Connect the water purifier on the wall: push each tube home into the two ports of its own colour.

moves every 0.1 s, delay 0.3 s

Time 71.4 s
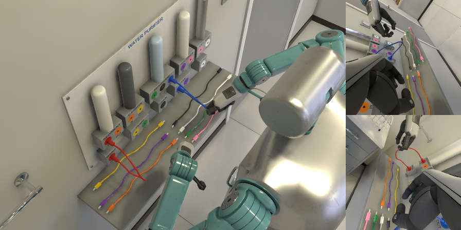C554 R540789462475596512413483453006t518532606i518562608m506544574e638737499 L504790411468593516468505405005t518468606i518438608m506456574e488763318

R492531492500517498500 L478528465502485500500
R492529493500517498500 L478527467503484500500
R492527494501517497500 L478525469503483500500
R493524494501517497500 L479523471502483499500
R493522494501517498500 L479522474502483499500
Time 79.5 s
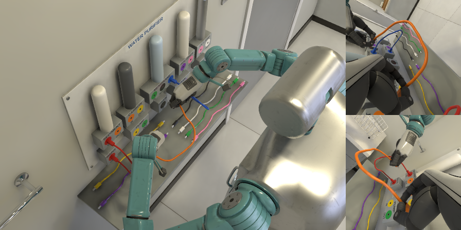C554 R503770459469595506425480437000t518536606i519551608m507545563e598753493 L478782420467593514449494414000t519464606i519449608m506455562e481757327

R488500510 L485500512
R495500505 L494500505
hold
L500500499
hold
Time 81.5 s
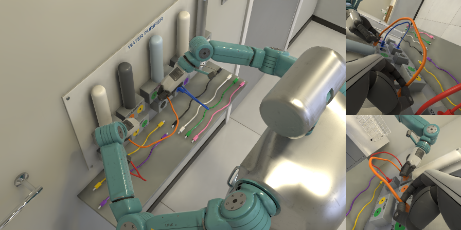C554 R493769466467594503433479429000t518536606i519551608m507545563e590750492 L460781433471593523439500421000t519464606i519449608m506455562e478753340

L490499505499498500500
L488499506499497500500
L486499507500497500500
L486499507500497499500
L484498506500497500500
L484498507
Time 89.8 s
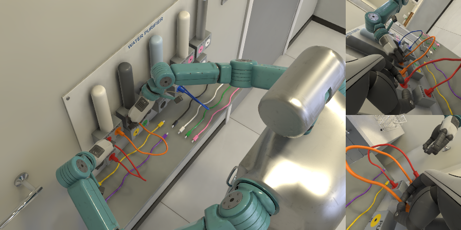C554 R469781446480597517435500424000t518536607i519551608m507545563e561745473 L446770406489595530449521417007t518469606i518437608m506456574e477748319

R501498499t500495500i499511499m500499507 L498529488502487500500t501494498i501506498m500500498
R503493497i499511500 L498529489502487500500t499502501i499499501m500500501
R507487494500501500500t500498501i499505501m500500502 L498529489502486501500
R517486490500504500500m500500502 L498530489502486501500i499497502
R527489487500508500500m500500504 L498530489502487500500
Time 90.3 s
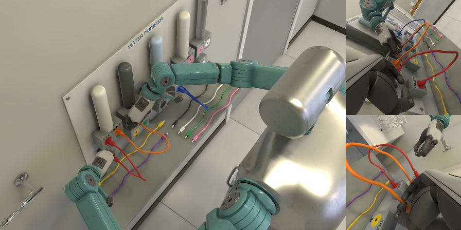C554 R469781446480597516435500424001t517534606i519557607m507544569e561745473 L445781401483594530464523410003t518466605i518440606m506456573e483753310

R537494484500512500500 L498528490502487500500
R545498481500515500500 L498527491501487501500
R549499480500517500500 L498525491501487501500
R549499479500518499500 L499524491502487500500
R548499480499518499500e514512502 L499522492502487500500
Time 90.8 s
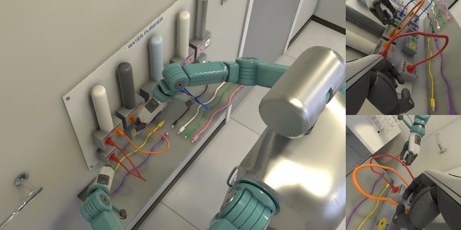C554 R480775441482597519427500431006t517532607i518562608m507544573e567748479 L443796396475593528487526404005t517468606i518439608m506456574e491758302

R546500481499517499500 L498520492502487501500
R539506488500518499500 L499518493501487501500
R529513496500518499500 L500516494501487501500
R517521506500518500500 L499515495502486500500
R507528515500519499500 L499514495502486500500
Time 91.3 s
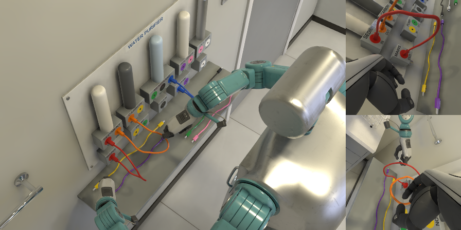C554 R506775431488597523410499457006t517532607i518562608m507544574e577756481 L442808391468592525509529405005t517468606i518439608m506456574e498763298

R501533520500519499500 L499513495501487501500
R499535522501519500500 L500513494501487501500
R499535522501519500500 L500513494501487501500
R498534522500519500500 L500513495502486501500
R497535523500518500500 L500513495502486500500
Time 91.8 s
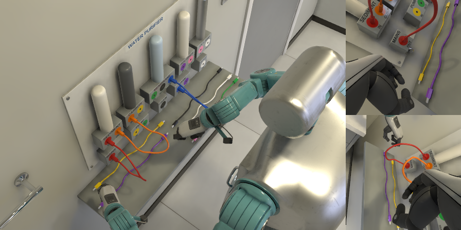C554 R514787435497597525401500490006t517532607i518562608m507544574e584764478 L442816388463591519532532411005t517468606i518439608m506456574e510773301

R497536525500518500500 L499514495501487500500
R496537526500518500500e507507494 L499514495501487501500
R494537527500518500500e504506494 L500513495501487501500
R493538529501517500500e502506492 L500513495502486500500
R492540530501516501500e499506490 L500513495502486500500
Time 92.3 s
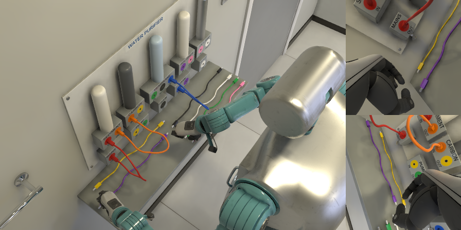C554 R513807448507597524404500528006t517532607i518562608m507544574e591771474 L441824384458590511554535423005t517468606i518439608m506456574e528784313

R491541531500516501500 L500514495501487501500e520506524
R491538530500515501500 L500513495501488501500e515504520
R494523518500509500500 L500508497501492500500e509502513
R498508506 L500502499
hold
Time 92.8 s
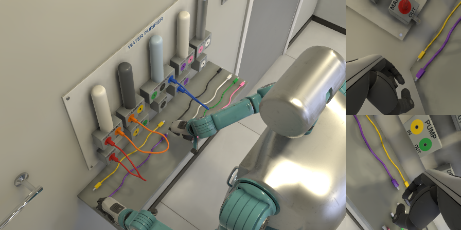C554 R510826462514597522415500553006t517532607i518562608m507544574e591773470 L441830382456590504569537438005t517468606i518439608m506456574e538788324

hold
hold
R480501499 L496501520e491501512
R461503497 L493501539e482501523
R455503496 L491502544499500499500e477499525
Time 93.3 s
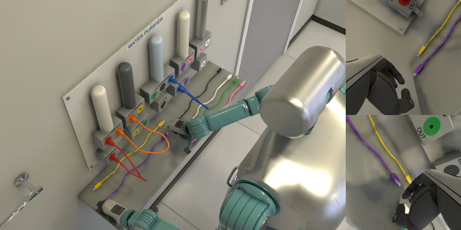C554 R509832467516597521420500560006t517532607i518562608m507544574e589774468 L441832380456590502573538443005t517468606i518439608m506456574e540788327

R463505497 L492505536497499497500e475497520
R478508498 L496508521494499493500e473496510
R492511499 L498510508492500490500e472495501
R499513500 L499512502491501488500e470493499
R500513499 L499513501491500488500e472492500
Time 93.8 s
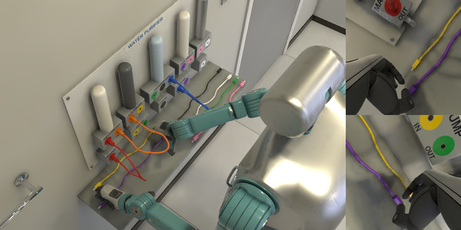C554 R493834466516596521420501560006t517532607i518562608m507544574e574770460 L438834396458591500574535443005t517468606i518439608m506456574e531788336

R500509500 L500508500494500492500
L500503499
hold
hold
Rt500502499i500497500 L500500501499500499500t500498501i500503500
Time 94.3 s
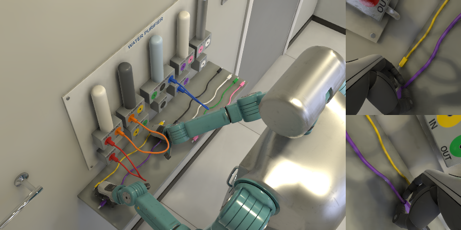C554 R490840466516597521420500560005t517532607i518562608m507544574e571769456 L438839398474596487579513440005t517468606i518439608m506456574e518785337

Rt500504499i500495500 L500500501498500498500t500496500i500505500e492497499
R500501499501500500500 L500500501498500497500t500496500e489496498
Rt500503500i500495500 L499500499497500498500t500497500i500505500e490496498
R500500499t500500499i500498499 L500501500498500498500t500498500i501505500
R500499500t501505497i501494497m500500498 L500499500500500500500t500498500i501505500
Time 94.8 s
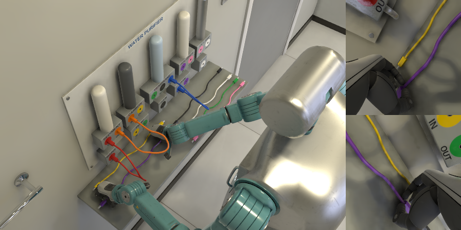C554 R490840466515597521420500560003t517534606i518560608m507544574e571769456 L438840398476596485579510439003t517466606i518441608m506456574e517784337

R501495500m500500497 L501495499505500505500t500503500i501506499
R502490499 L503491497509500511500i501506498
R503487498499500500500t500503499i500497499m500500497 L504488497511500514500i501506498
R503488498i501496499m500500497 L504488498511500513500t500498499i500503498
R502493499t500504499m500500497 L502493499507500508500t500494498i500503497m500500498
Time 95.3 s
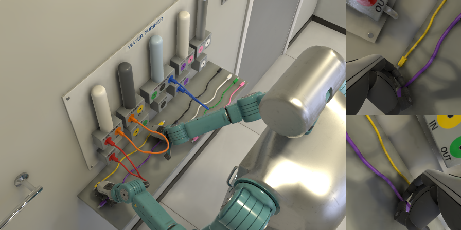C554 R490839466515596522420500560000t518537605i519555606m507544573e571769456 L438839398476596485579511439000t518464607i519446609m506456574e515784336

Rt500505498i501495498m500500497 Li501504497m500500497
R500499500m500500497 Lt500494498i501505497
Rt500506497i500494497m500500497 L500500500t500494498i501506497m500500497
Ri501494497m500500497 Lt500493497i501506496m500500497
Rm500500497 Li501507496m500500497
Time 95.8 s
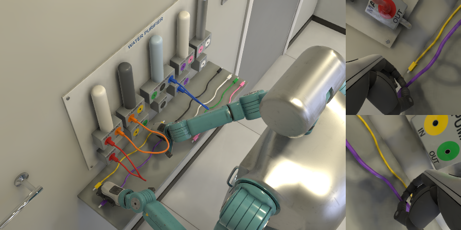C554 R492835465515597521420500560000t518537606i519555607m507544568e573770459 L439834398460591499575532443000t518465606i519448608m506456572e524786330

Lt501492496i502508495m500500497
Rm500501498 Lm500500497
Lm500500497
Lt501491496m500500497
Lm500500497
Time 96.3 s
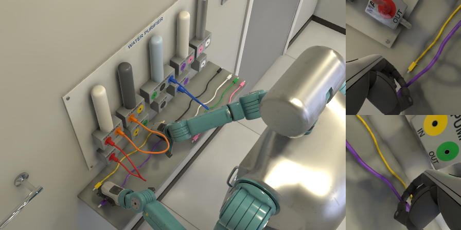C554 R492834465516597521420500560000t518537606i519554607m507544564e573770459 L439834398460592498575532442000t518464606i519449608m506456568e524786331

Lm500499498
Lm500499498
hold
hold
hold
hold
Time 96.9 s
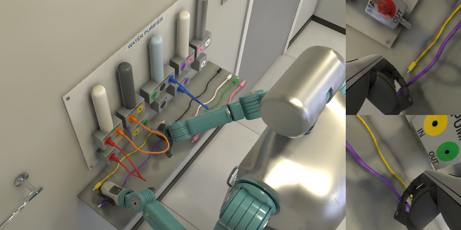C554 R492834465516597521420500560000t518537606i519554607m507545563e573770459 L439834398460592498575532442000t518464606i519449608m507455563e524786331

hold
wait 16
R516494487500497501500 L517498487503503504500
R533488474500494501500 L533497474505505506500
R543486468500492499500t500507497i501493497 L541495469504507505500t501491495i502509494
R542487467499491497500t500508496i501492496e529509512 L537492473501509502500t501489494i502510493
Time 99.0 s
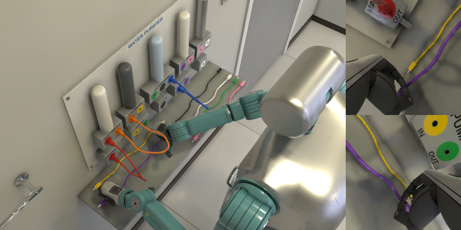C554 R493833463515597521419500558000t518537606i519554607m507545563e576771460 L441834396458591500574534442000t518464606i519449608m507455563e527787328

R539491468498489494500t501510495i502491495e524505511 L532491480496511498500t501488493i503512492
R539494468497487492500t501511494i502489494e520504508 L529490485492513494500t501486493i503513491
R539494467496486491500t501513493i502488493e518504506 L529488487490514492500t501485492i503514490
R538493468496486490500t501514492i500487491e514503505 L529486488490514491500
R531492473497485491500t501514492 L526480492491515492500
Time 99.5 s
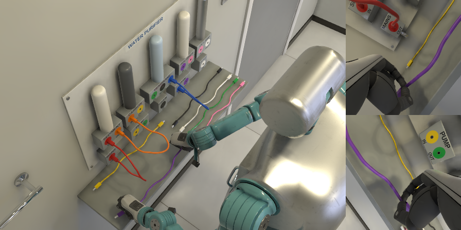C554 R513828448515596522411504545000t519538606i521554608m507545563e589775465 L458830384457590507564536432000t518464606i519449608m507455563e536784308

R524491479498484493500 L522474498492516494500
R514489486499482496500 L518466505493517496500
R507487493501482498500t501510494i502490494 L515459511494518497500
R503486496501481499500t500506497i501494497 L513454514495519498500
R501486498501481500500 L512453515495519499500
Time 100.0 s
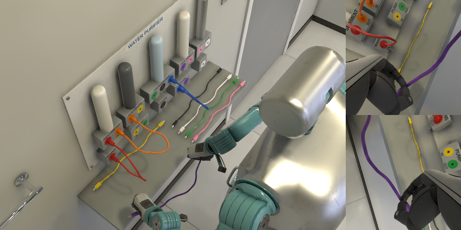C554 R529823434522595522403518518000t518538606i519554608m507545563e596776468 L472820381469595502545516412000t518464606i519449608m507455563e522771291

R500485498502481500500 L512452515495519499500
R500485498502481500500 L513452515496519499500
R500485498501481500500e496486515 L512452515496519499500
R500485499501481500500 L512452515496519499500
R500485499502481500500 L512452516496519499500
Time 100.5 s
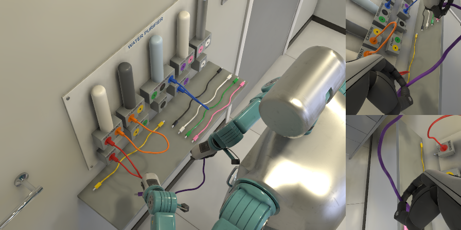C554 R530816433513594532403519485000t518538606i519554608m507545563e596772475 L479796388472596503513507401000t518463606i519449608m507455563e502759290

R500487499502482500500 L512456515496518498500
R500492499501489500500 L508471509498511499500
R500497500 Lt501487493i503513491
Lt501491495i502509494
L500500499500500499500t500493496i501507495
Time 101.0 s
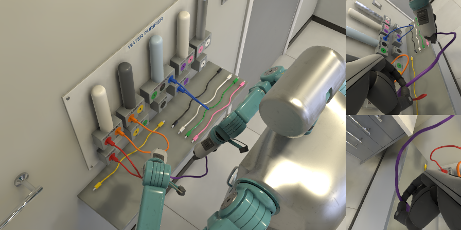C554 R529808432501593537413520454000t518538606i519554608m507545563e594765482 L486772396474596505480500402000t518463606i519449608m507455563e486752303

R500500500 L499500500
Li502508495
hold
hold
B500499500
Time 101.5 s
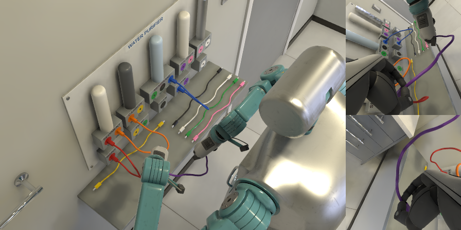C554 R529808432501593537414520453000t518538606i519554608m507545563e594765482 L486771396475597505479500402000t518464606i519449608m507455563e484751304

B500492500
B500481500
B500468500
B501456500
B501446500
L501500502 B501441500
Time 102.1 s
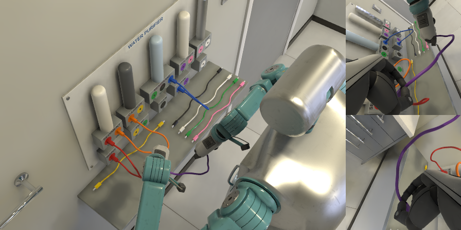C554 R531808434502593537414520454000t518538606i519554608m507545563e596765485 L488771398475597506479500402000t518464606i519449608m507455563e486751307

B501439500
R500500500500499500500 B501440500
B501444500
B501452500
B500462500
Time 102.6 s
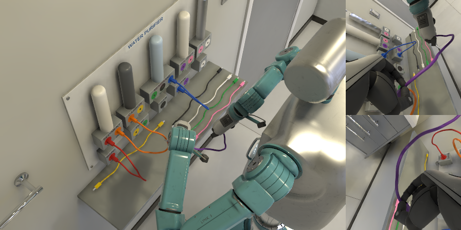C554 R551808461501593537414520453000t518538606i519554608m507545563e618765514 L508771425475597505479500402000t518464606i519449608m507455563e508751336

B500473500
B500487500
hold
hold
B500499500
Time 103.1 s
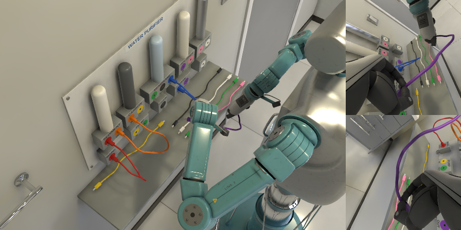C554 R564808479501593537414520453000t518538606i519554608m507545563e628765529 L521771442475597505479500402000t518464606i519449608m507455563e518751351

hold
R500500503 L501499503
R486500510497495504500 L490500507500504500500
R470500519495490508500 L478501512500509500500
R463500527494488510500t501507496i502493496 L473500518500511500500
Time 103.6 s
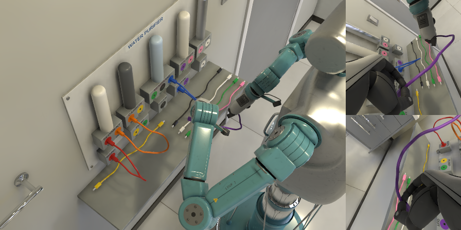C554 R564808479501593537414520453000t518538606i519554608m507545563e629765529 L521771442475597505479500402000t518464606i519449608m507455563e519751351

R463500529493488511500t501509495i502492495 L474500520500512500500t501492496
R463500528493487511500t501510494i502490494 L474500519500512500500t501490495i502510493
R463500526493487511500t501512494i501489493 L473500517500511500500t501489494i502511492
R462500526493487512500t501513493i501488492 L473500517500511500500t501488493i502512491
R463500527493488511500t502514492i503487491 L474500518501511500500t501488494i502512492
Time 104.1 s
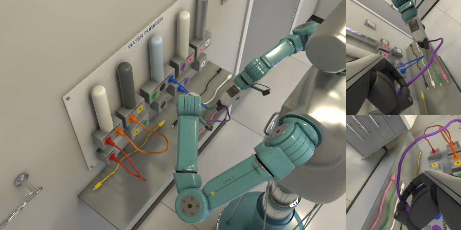C554 R550808488484595528421505439000t518538606i520554608m507545563e632759536 L511771450476597509465500406000t518464606i519449608m507455563e516751358

R466500526494490509500 L476500517501509500500t500493497i501508495
R470499522496493507500 L479500515500507500500
R475499518498496505500t501511494i502490494 L481500513
R480499514t500506497i501493497e486498495 L484500511
R489500508 L491500507
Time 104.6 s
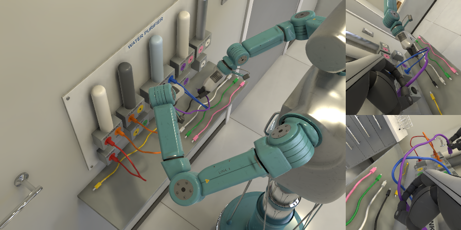C554 R530808502463592511437483424000t518538606i519554608m507545563e626750540 L498771459479597514448501415000t518464606i519449608m507455563e512750371

R496500503
hold
L500500499
hold
hold
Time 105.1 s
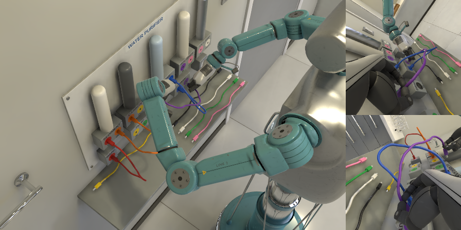C554 R521808508458591508441479422000t518538606i519554608m507545563e620748538 L491771464479597514445500417000t518464607i519448609m507455563e510749378

hold
R500501500 L499500499
hold
hold
hold
R502501504
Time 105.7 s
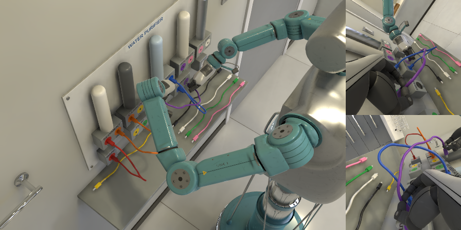C554 R521808508458591508441479422000t518538606i519554608m507545563e620748538 L491771464479597514445500416000t518464607i519448609m507455563e510749377

R503501507
R502502508
R500503507 Lt501492496
R498503505 Lt501490495i502510493
R497501503 Lt501489494i502511492
R495498505 Lt501487493i503512491
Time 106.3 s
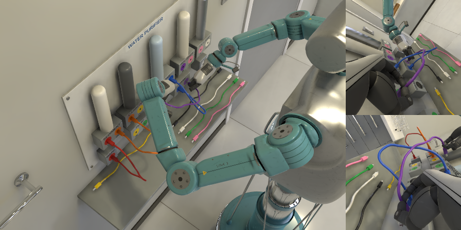C554 R522809510458591508441479422000t518538606i519554608m507545563e621749538 L491771464479597514445500416000t518464607i519448609m507455563e510749377

R494496507t501509495i502492495 Lt501486492i502514490
R495496507t501510495i502491495 Lt502485491i503515489
Rt501511494i502490494
Rt501513493i502488492
Rt501514492i501487491
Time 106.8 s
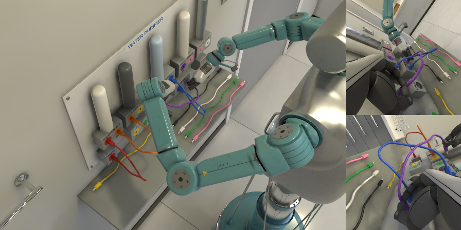C554 R521809511459591507441479422000t518538606i519554608m507545563e620750537 L491771463479597514445500416000t518463606i519448609m507455563e510749377

Rt501515492
R496498504
R494498506500501500500
R492498508500502500500
R491497510500503500500
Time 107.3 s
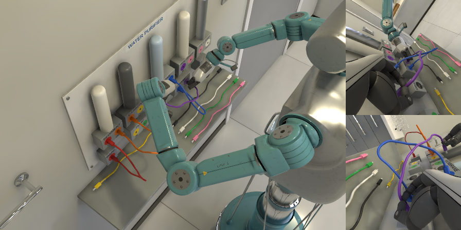C554 R521809512459591507441479422000t518538606i519554608m507545563e620749538 L491771463479597514445500416000t518463606i519449609m507455563e510749377

R490497512500503500500
R488497514500503500500
R487496515500503500500
Ri502486492
R490497513t501514493
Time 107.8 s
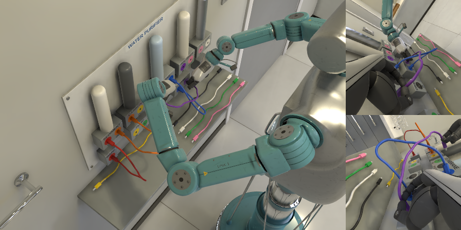C554 R520809512461592507439479424000t518538605i520554607m507545563e619749537 L491771463479597515445500416000t518463606i519449609m507455563e510749377

hold
hold
R493498509
R497498505
R500499501
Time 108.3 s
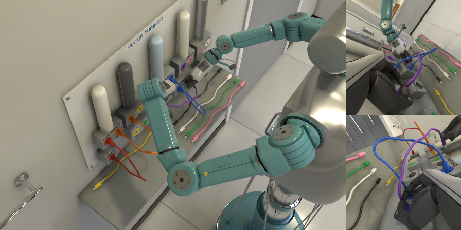C554 R519809513462592507437480425000t518538605i520554607m507545563e618749537 L491771463479597515445500416000t518463606i519449609m507455563e510749377

R503500498
R503500498
Rt501513493i502488492
Rt502514492i503486491
Rt502514491
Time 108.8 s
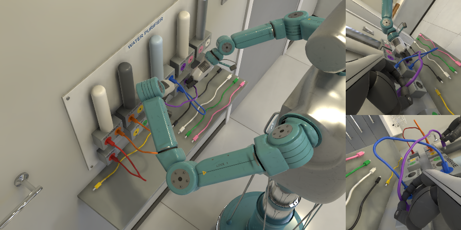C554 R520808513461591508437479425000t518538606i519554608m507545563e620749538 L491771464479597514445500416000t518463606i519449609m507455563e510749377

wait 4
Rt502514492
R501501498t501508495i502493495m500499503
R501501499t500498498i500503498m500499506
R501500499t500493500i499508499m500498509
R505495497t499492501i498509500m499499508
R508489495t500493501m499500506e506489509
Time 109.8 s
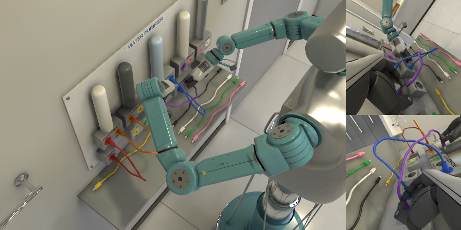C554 R520808513461592508436479426000t518538606i519554608m507544564e620749538 L491771464479597514445500416000t518463606i519449609m507455563e510749377

R510482496499500500500t500497500i499502500m500500502
R511476496499500499500m500501502
R511466496499501499500t500501500i500499500
R511456496499501499500
R512451496498501498500
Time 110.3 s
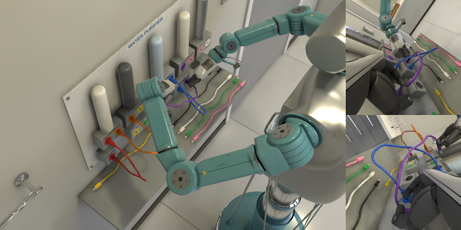C554 R524802511461592508436479426008t518530606i518563608m506543573e623743542 L491771464479597514445500416000t518463606i519449609m507455563e510749377

R512452497 L502500502
R513458503498500498500e512477510 L511500513500501501500
R516465511498500498500 L521501525501502502500
R520477524 L529501533501502502500t501487493i503513491
R523488535499501498500 L533502537501502502500t501491496i502509494
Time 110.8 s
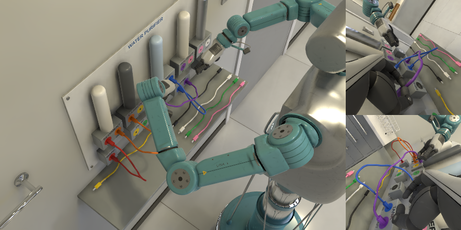C554 R530778510464593506435479427007t518531606i518563608m506544574e630731549 L492771466479597514445500417000t518463606i519449608m507455563e510749379

R525494541 L533502539502502502500t501493497i502508495
R525496543499500498500 L533502538502502502500
R525497543498500498500 L533502537502503502500
R524497541 L533502538502503502500
R518498531499501499500e518496501 L531503537501502502500
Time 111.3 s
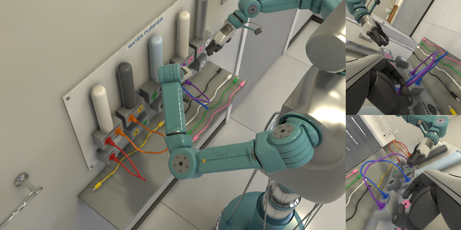C554 R541771525466594505433480428007t518531606i518563608m506544574e641728552 L507772483476596517442500418000t518464606i519449609m507455563e512751390

R511498519e509495501 L527504534501501502500
R505499508 L515510526
L503515517
L495519512
L493518511
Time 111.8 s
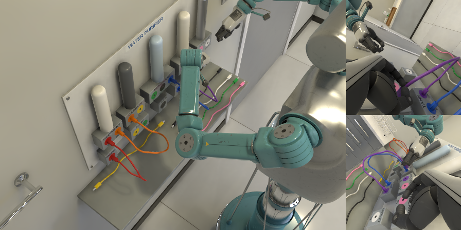C554 R551770541467594503433479429007t518531606i518563608m506544574e651727552 L522774502473594520439499421000t518464607i519449609m507455562e517753407

L495512507
hold
hold
hold
hold
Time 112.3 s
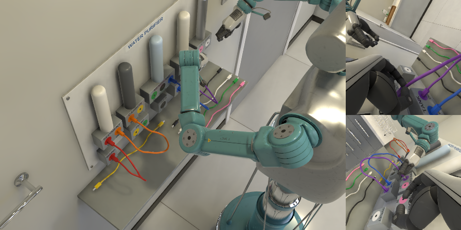C554 R551770541468595503433479429007t518531606i518563608m506544574e651727552 L521782507473594520439500421000t518464607i519449609m507455563e520754412

L498500499
L495499498
L494500498
L493501499
L495501500
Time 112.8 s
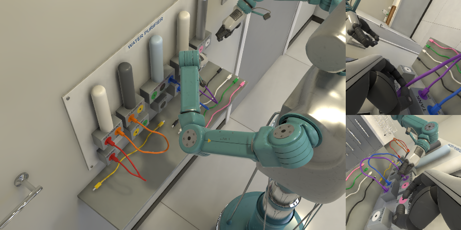C554 R551770541468595503433479429007t518531606i518563608m506544574e651727552 L520782507473594520439500421000t518464607i519449609m507455563e520754412

L496500502
L496498505
L495496508t501491496i502509494
L495497507t501490495i502510493
Lt501489494i502512492
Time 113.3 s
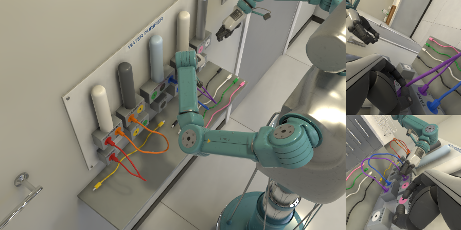C554 R551769541468595503433479429007t518531606i518563608m506544574e651727552 L518782507473594520439500421000t518464606i519449609m507455563e520754411

Lt501487493i503513491
Lt501486492i503514490
R499501501 Lt501485492
L495500503
L492499504500499500500
